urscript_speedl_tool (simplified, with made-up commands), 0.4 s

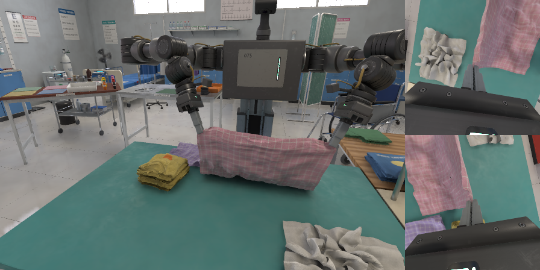R -9 264 706, 33 88 -34, -31 -24 -92, 2. L 379 264 598, -40 91 -13, 22 23 95, 2. Base. Camera 1277, 0 37 93, 100 0 0

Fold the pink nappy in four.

right: speedl(in_tool([-0.030, 0.118, 0.086, -0.15, -0.06, -0.05]), a=5)
right: rq_move(252)
left: speedl(in_tool([-0.026, -0.118, 0.089, 0.15, -0.18, 0.04]), a=5)
left: rq_move(255)
set_base([0.000, 0.000, 0.000])
